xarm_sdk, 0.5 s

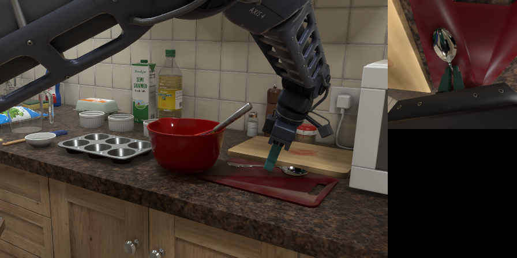R 902 243 30, -16 29 -94, -53 -84 -16, 6. Camera 518 -539 311, 24 94 -23, 97 -24 2
arm.set_servo_cartesian([901.6, 242.6, 30.0, -170.3, 16.7, -29.4])
arm.set_gripper_position(49)

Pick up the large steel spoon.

arm.set_servo_cartesian([910.0, 220.1, 30.6, -179.1, 16.8, -9.6])
